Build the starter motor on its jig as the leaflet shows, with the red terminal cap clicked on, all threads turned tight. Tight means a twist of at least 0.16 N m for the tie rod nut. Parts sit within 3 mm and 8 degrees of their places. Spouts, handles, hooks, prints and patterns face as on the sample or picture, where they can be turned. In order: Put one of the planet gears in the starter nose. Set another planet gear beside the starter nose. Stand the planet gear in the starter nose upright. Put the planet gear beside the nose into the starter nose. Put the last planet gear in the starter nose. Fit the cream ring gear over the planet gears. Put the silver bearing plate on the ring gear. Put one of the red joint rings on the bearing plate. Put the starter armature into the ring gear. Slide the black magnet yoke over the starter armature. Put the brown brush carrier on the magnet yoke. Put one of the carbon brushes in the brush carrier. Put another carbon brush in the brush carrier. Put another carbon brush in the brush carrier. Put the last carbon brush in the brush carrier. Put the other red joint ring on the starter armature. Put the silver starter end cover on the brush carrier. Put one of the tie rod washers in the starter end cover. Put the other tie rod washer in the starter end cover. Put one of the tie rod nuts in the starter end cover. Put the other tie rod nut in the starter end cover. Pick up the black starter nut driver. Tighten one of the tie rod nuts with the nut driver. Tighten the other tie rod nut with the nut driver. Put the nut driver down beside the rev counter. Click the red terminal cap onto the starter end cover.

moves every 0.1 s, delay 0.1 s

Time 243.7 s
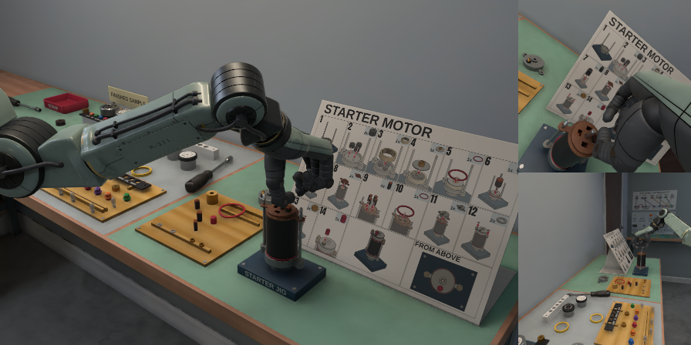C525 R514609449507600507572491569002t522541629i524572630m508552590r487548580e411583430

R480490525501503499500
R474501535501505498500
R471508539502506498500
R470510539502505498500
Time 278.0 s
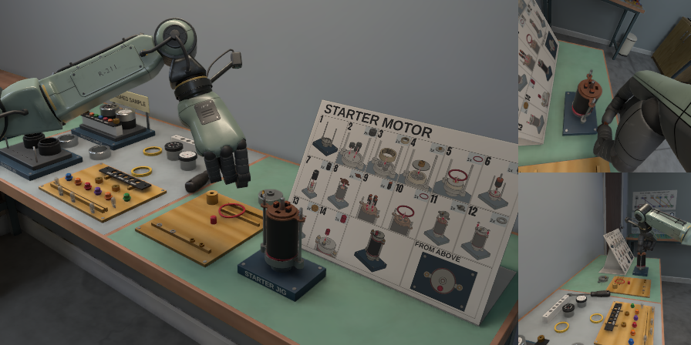C525 R490609460516597518540510409000t522544628i525567631m508554576r486551568e386573450

R527498469509485495500
R526503471509486496500
R523509475508488497500
R514514484505493498500
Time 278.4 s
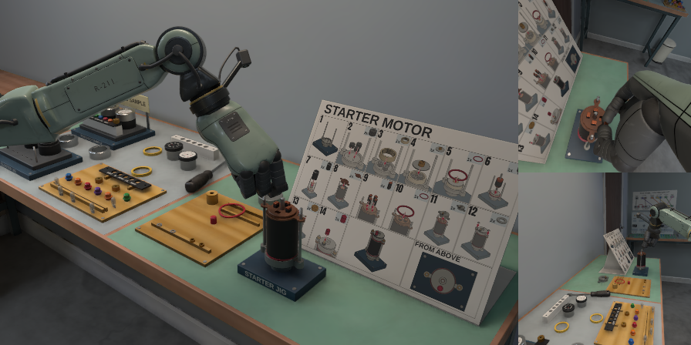C525 R503608446515592536562520424000t522544628i525567631m508554576r486551568e390572440

R506516493
R501510499501500500500
R500503501500500500500
hold
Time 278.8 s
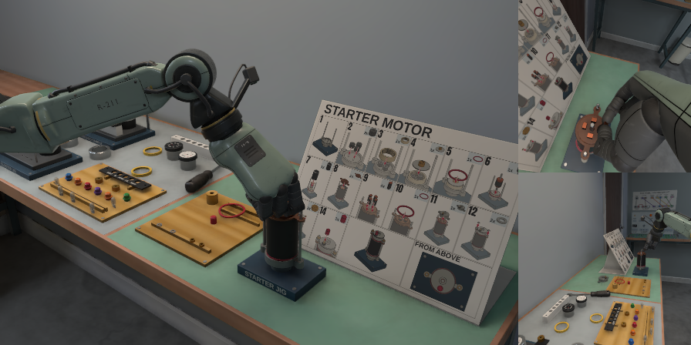C525 R505612444514591540566522428000t522544628i525567631m508554576r486551568e390572438

R500500500
R500501500
R500503500
R500504500
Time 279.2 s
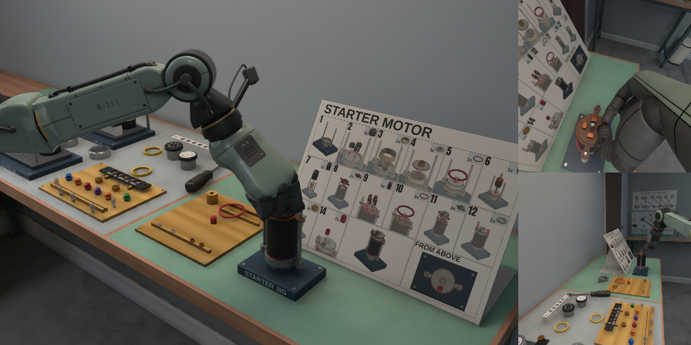C525 R505613444514591540566522428000t522544628i525567631m508554576r486551568e390572439

R500503499
R500502499
R499501499
R499500499499500501500
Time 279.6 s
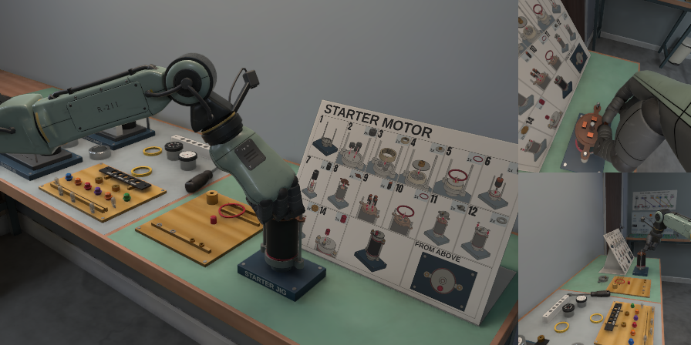C525 R505614443514591540566522428000t522544628i525567631m508554576r486551568e390572438

R501499500494498505500
R502499502489496509500
R503498503487496511500
R503499504486495512500
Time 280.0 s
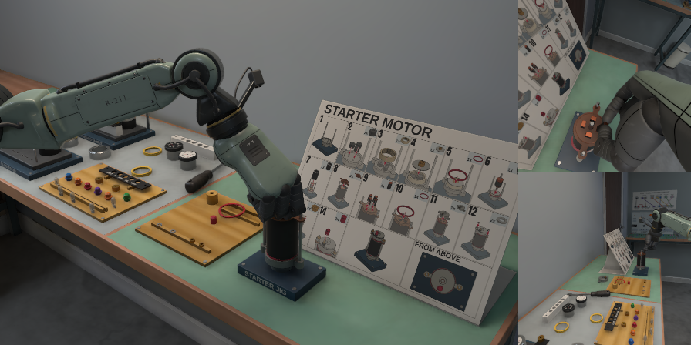C525 R505614443504595530566520428000t522544628i525567631m508554576r486551568e396569441

R503499503486495512500
R503499502488496510500
R502500501493498506500
R501500500496499501500
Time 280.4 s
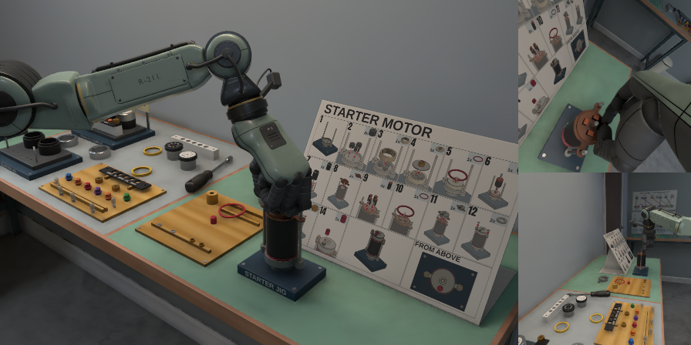C525 R506614443487599511568517429000t522544628i525567631m508554576r486551568e405563445

R500500500494499494500
R498500502491500489500
R497500503489500487500
R498501503490500487500
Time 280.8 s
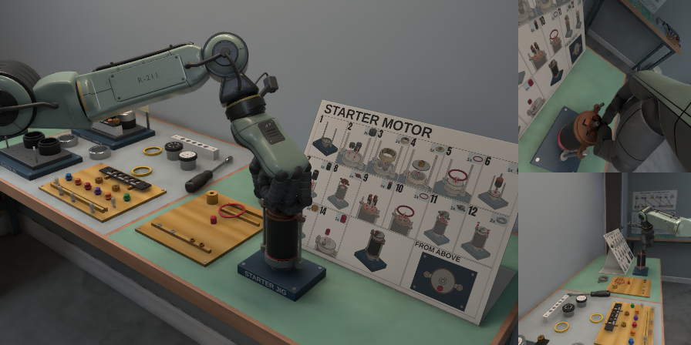C525 R506614443497600501569502428000t522544628i525567631m508554576r486551568e398567447

R499503502494500492500
hold
R500502499
hold
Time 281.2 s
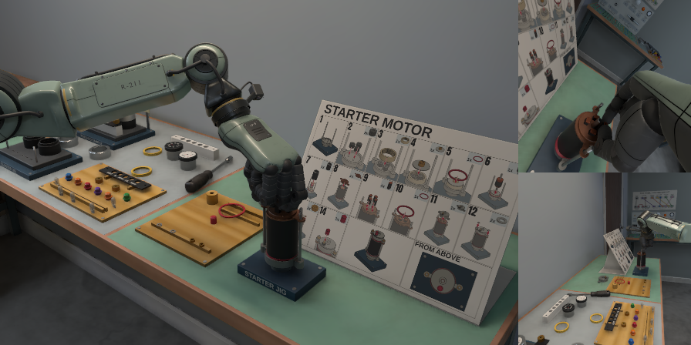C525 R506614444507600493569490428000t522544628i525567631m508554576r486551568e394569448

hold
hold
hold
R501502500
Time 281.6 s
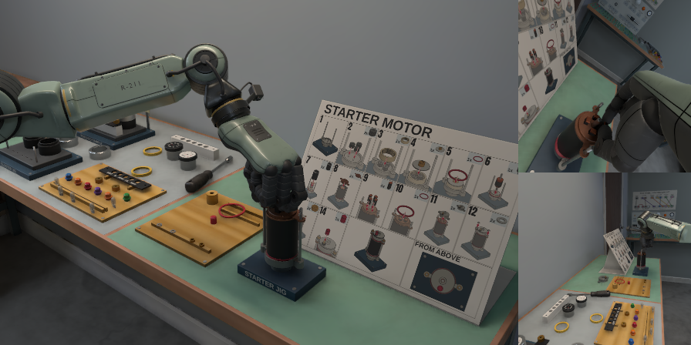C525 R506614444507600493569490428000t522544628i525567631m508554576r486551568e394569448

hold
hold
hold
R500500500t501504499i501496498
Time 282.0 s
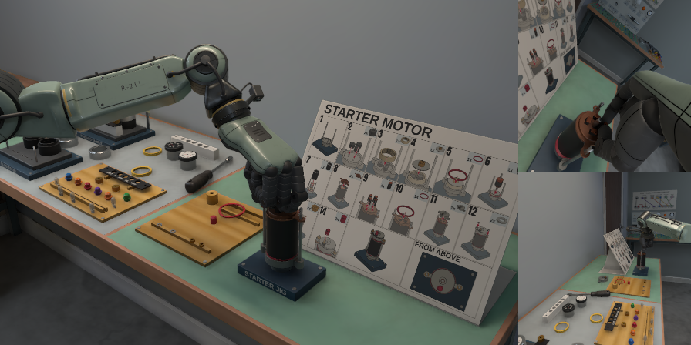C525 R506615444507600493569490428000t522544628i525567631m508554576r486551568e394569448

Rt500501500i500499500
Rt500499500i500501500
hold
Rt500499499i500501499
Rt500499500i500501500
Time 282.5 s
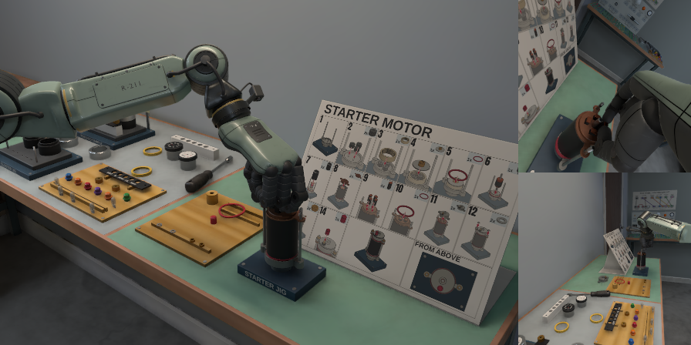C525 R506615444507600493569491428000t522543629i524569631m508554576r486551568e394569448

Rt500498500i499502500
Rt500498500
Ri500501500
Rt501500500i500501500m500499506r500498505
Rm500500507r500497507
Rt500501500m500500507r500498508
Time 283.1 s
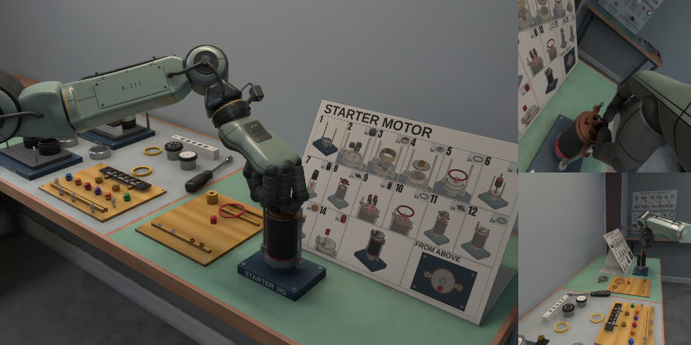C525 R506615444507600493569491428003t522540628i524571631m508553577r486550569e394569448

Rm500499506r500500506
R500497500
R500490500m500500503
R503488498m500500503r500500501
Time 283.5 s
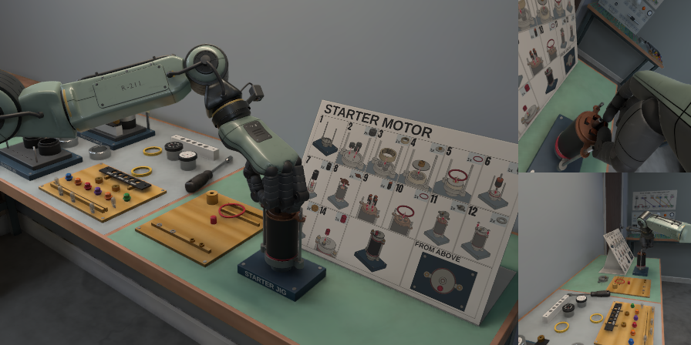C525 R506614444507600493569491428002t522541628i524572631m508552586r486549578e394569448

R508492493r500500501
R508500491m500500502r500500501
R505505495
R502508499r500500501
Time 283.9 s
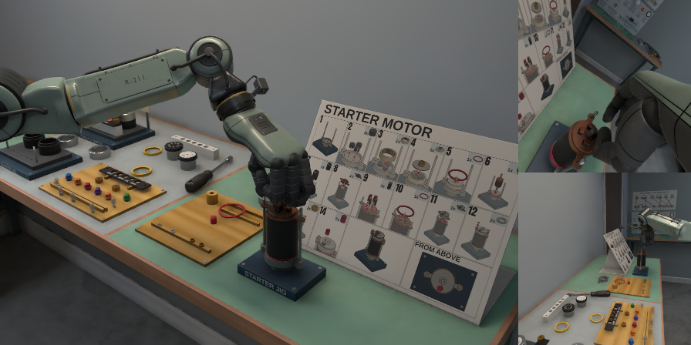C525 R508612441506600493569491428002t522541628i524572631m508552589r486549579e397568447

R500509500
R499509500
Rt501498502
hold
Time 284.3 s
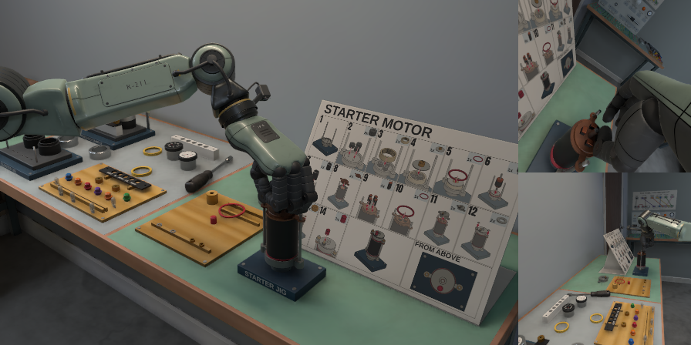C525 R509614441507600493569491428000t522542627i524572631m508552589r486549580e397568447

hold
Rt500498502
R499500500
R499496500t500497502
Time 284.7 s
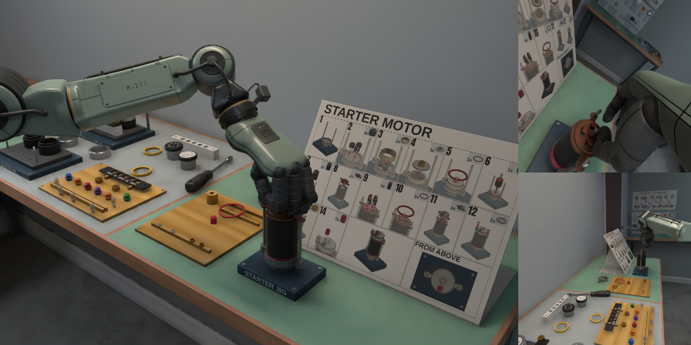C525 R509614441507600493569491428001t522542628i524572631m508552589r486549580e397568447

R499490501
R498485502t500499500
R498484502t500501499
R497487502
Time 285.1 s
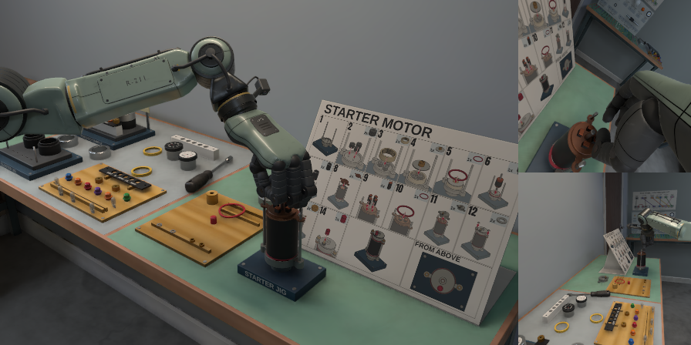C525 R508609442507600493569490428004t522539630i524572631m508552589r486549580e397568447

R499491502
hold
hold
hold
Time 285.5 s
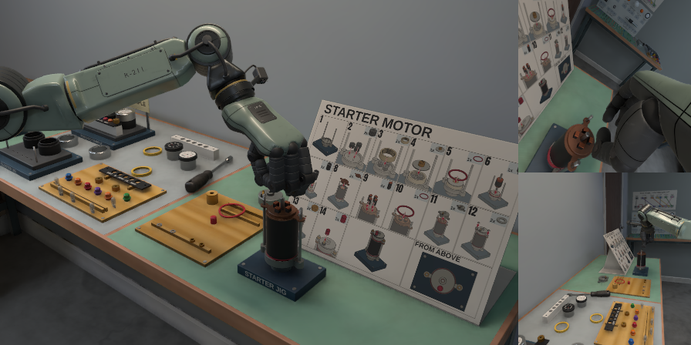C525 R508606442507600493569490428003t522540629i524572631m508552589r486549580e397568448

hold
R498499506500499500500i500501500
R495499515501498501500
R492502527501496501500
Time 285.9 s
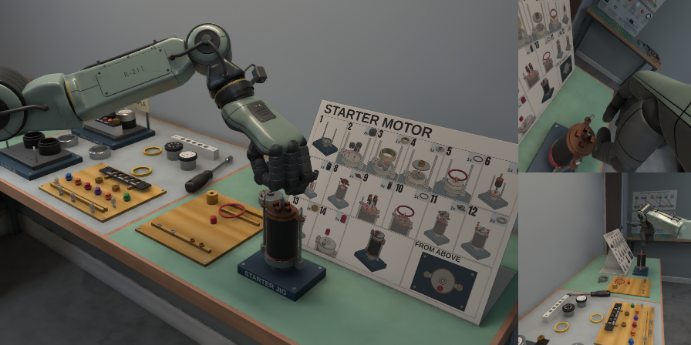C525 R507606444507600494570491429003t522540629i524572631m508552589r486549580e397568448

R490506537501494501500
R488510542501493502500
R487512544502493502500
R487516543502493502500
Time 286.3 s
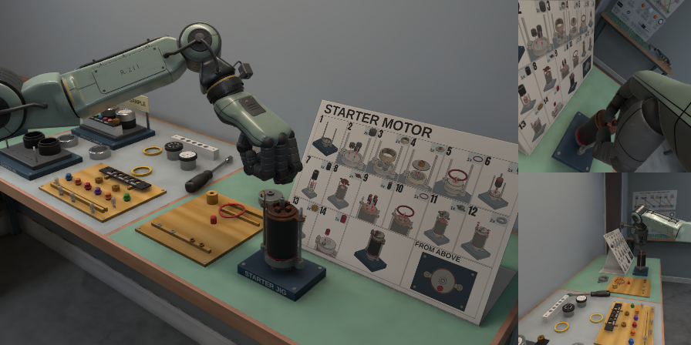C525 R501610463505600496577494436003t522540629i524573631m508552589r486549580e393569453

R487519542502493502500
R487522541502493502500
R487523540502493501500
R486525538501493502500
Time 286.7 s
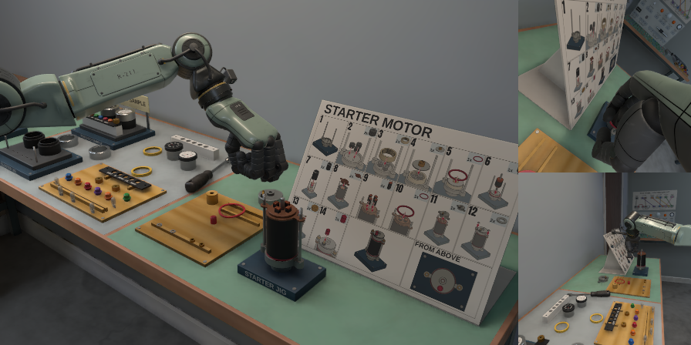C525 R496619481502600498583497445003t522540629i524573631m508552589r486549580e389570458

R487527536501494502500
R489528532502495501500
R490529526502495501500
R494524515
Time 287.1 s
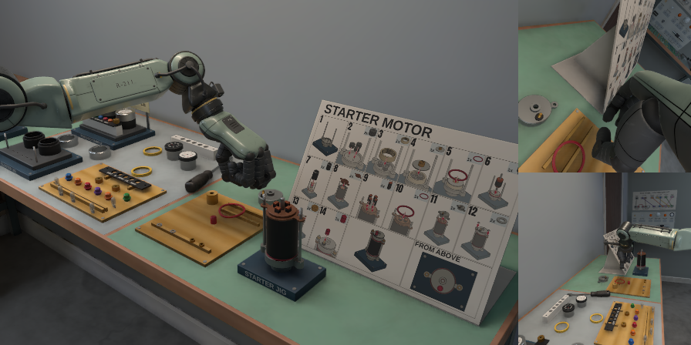C525 R491630494500600499587499451003t522540629i524573631m508552589r486549580e388570461

R498518506
R500509501
hold
hold
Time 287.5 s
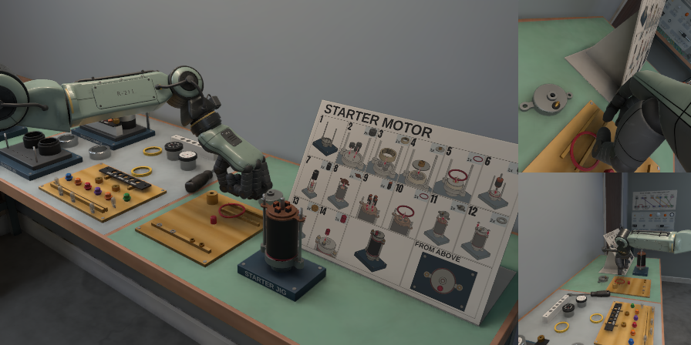C525 R490637497500600500588500453003t522540629i524573631m508552589r486549580e388569463

hold
R500508500501499502500
R500517500501499503500
R500519500501499502500
R500517500
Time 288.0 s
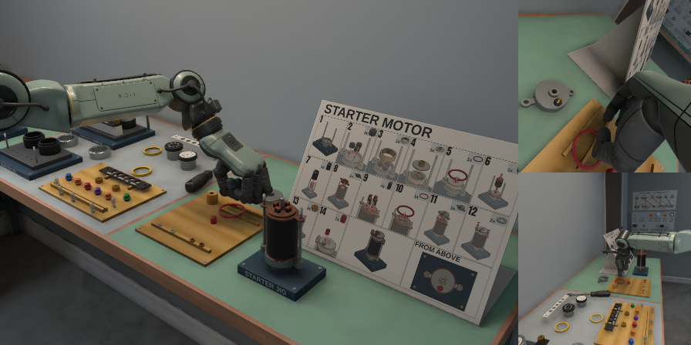C525 R489641497497600501588503454003t522540629i524573631m508552589r486549580e390568463

R500514500
R500510500
R500505500
R500502500
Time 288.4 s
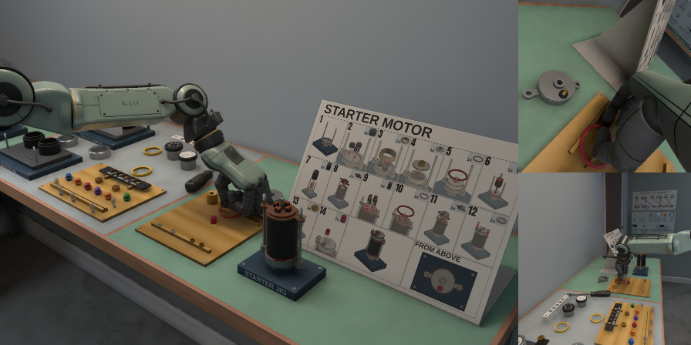C525 R490647497497600501589503454003t522540629i524573631m508552589r486549580e391568463

hold
hold
Rt500502500i500498500
Rt500505500i501495500
Ri501495500
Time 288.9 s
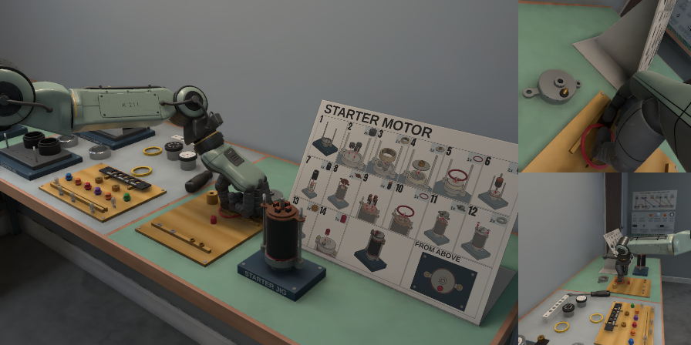C525 R490647497497600501589503454003t522541629i524572631m508552589r486549580e391568463

Rt500504500i501494500
Rt500503500i500495500
Rt500503500i500495500
Rt500504500i501495499
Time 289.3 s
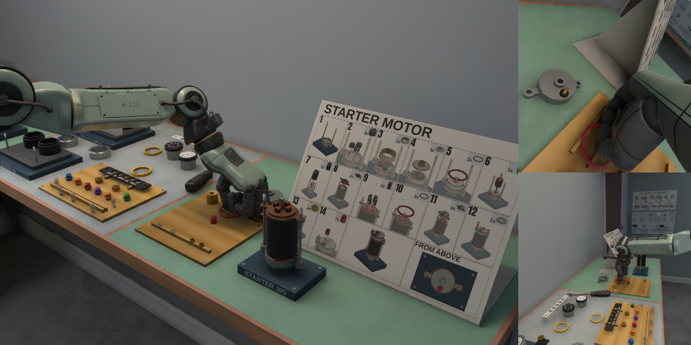C525 R490647497497600501589503454000t522546629i525565631m508552589r486549580e391568463

Rt500505499i501494498
Rt500505499
Rt500503498i500497498r500500499
Rt501505497i501495497m500500496r500500496
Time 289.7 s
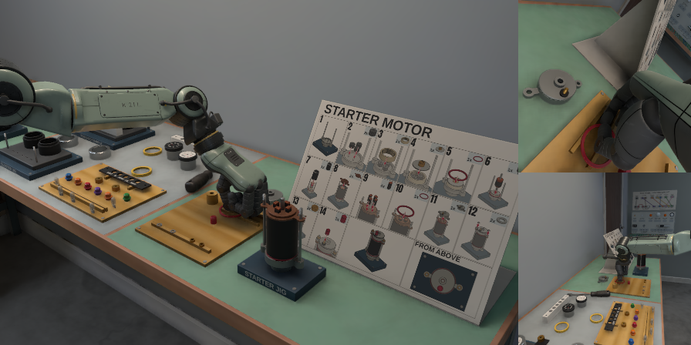C525 R490647497497600501589503454000t522547630i525563632m508552589r486549580e391568463

R500499500
R500496500499500499500m500500496r500500496
R499494500499500498500m500500496r500500497
R499494501498500496500m500500496r500500497
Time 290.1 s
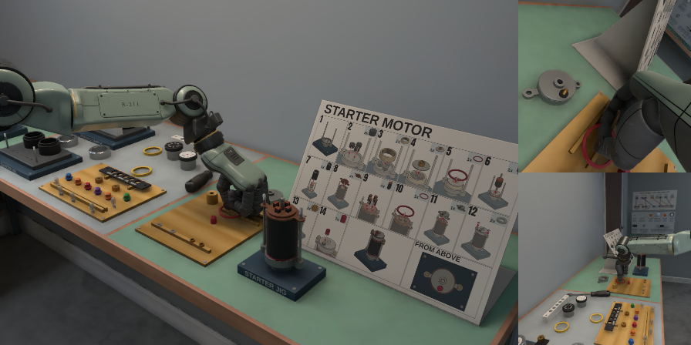C525 R490646497497600501589503454000t522547630i525563632m508552585r486549576e391568463

R499494501497500495500m500500496r500501497
R498494501497500495500m500500496r500501497
R499495501498500495500r500501497
R499496501498500495500m500501498r500501498
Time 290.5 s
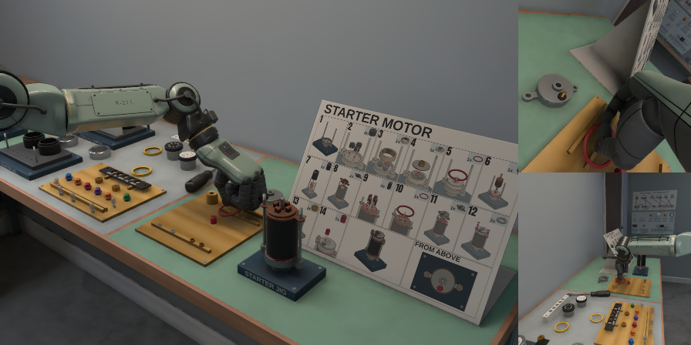C525 R489644497504600497589495454000t522547630i525563632m508552580r486550572e388569463

R498495500497500494500
R498495500497500494500m500501499r500501499
R498495501497500495500
R498493502497500495500
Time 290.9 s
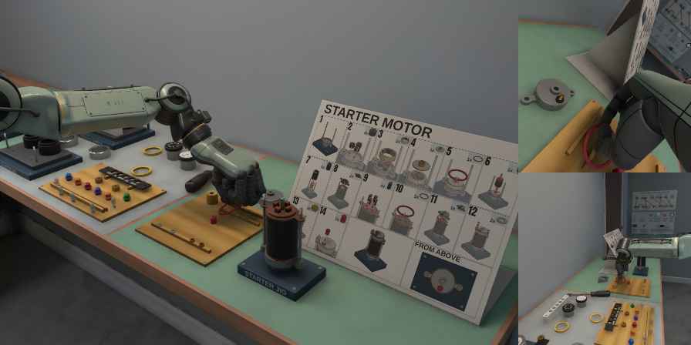C525 R489641497513599493588485454000t522547630i525563632m508554578r486551569e384571463

R497490501497500495500
R495486501498500496500
R495482502499500497500
R495478502
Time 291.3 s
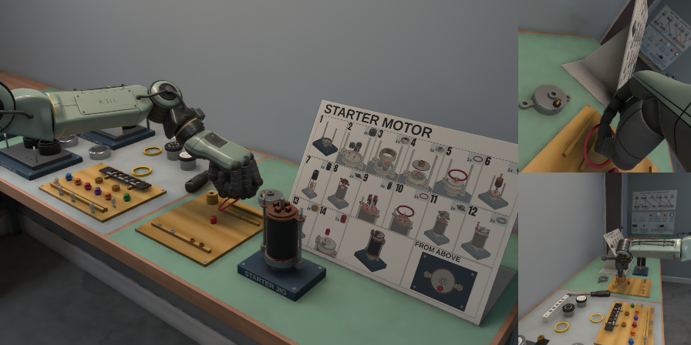C525 R488636498520597490586477455000t522547630i525563632m508554578r486551569e380573462

R496477501499500499500
R498479500
R500483499
R500490499
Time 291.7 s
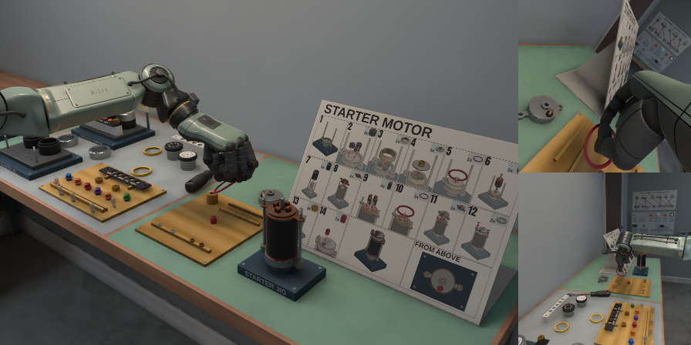C525 R486627498522597489586476455000t522547630i525563632m508554578r486551569e378573461

hold
hold
hold
hold
